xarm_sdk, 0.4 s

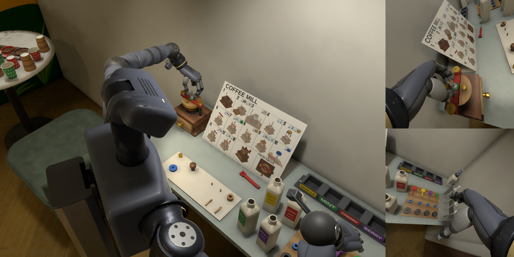R 441 -329 1140, 0 0 -100, 100 0 0, 96, tips 15 -12 123, 21 106 124, 4 106 125, -13 107 122, -28 104 102. L 460 580 983, -9 -11 -99, -77 63 0, 22, tips 15 -28 125, 24 -65 125, 6 -65 125, -10 -41 65, -22 -40 58. Base. Camera -23 -544 1939, 28 66 -70, 91 -41 -1
right.set_servo_cartesian([440.6, -329.0, 1139.9, -180.0, 0.0, 90.0])
right.set_gripper_position(850)
right.move_thumb(14.9, -12.0, 123.1)
right.move_index(21.1, 105.6, 124.2)
right.move_middle(3.9, 106.3, 125.3)
right.move_ring(-12.5, 106.7, 121.6)
right.move_little(-28.1, 104.4, 102.2)
left.set_servo_cartesian([460.4, 580.5, 983.4, -179.8, -8.3, -129.4])
left.set_gripper_position(194)
left.move_thumb(14.6, -27.8, 124.5)
left.move_index(24.0, -64.8, 125.0)
left.move_middle(5.8, -64.8, 125.3)
left.move_ring(-10.0, -40.6, 64.7)
left.move_little(-22.1, -40.1, 58.2)
base.move(0.0, 0.0, 0.0)

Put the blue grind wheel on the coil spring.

right.set_servo_cartesian([440.5, -329.2, 1139.9, -180.0, 0.0, 90.0])
left.set_servo_cartesian([460.4, 580.5, 1010.0, -179.7, -8.3, -129.3])
left.set_gripper_position(199)
left.move_thumb(14.7, -28.6, 124.6)
left.move_index(24.0, -64.9, 125.0)
left.move_middle(5.8, -64.4, 125.3)
left.move_ring(-10.0, -40.7, 65.4)
left.move_little(-21.1, -39.1, 59.3)
